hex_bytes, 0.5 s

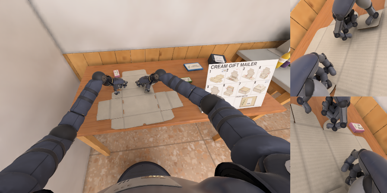R -20 580 549, -9 99 6, -82 -11 56, 29, tips 14 17 106, 16 78 107, 6 43 75, -10 40 66, -21 39 59. L -171 563 517, 2 100 3, -59 4 -81, 30, tips 17 -16 107, 16 -78 108, 6 -43 75, -10 -40 66, -22 -39 59. Base. Head -7 51. Camera 1370, 0 77 63, 100 0 0

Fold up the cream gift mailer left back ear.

800800800800800800AF38197EE8008008008008008008008008008008008008005C2A4D8CB8C37FF798B1C800800800800800800800800800800800800800800800800800800800800
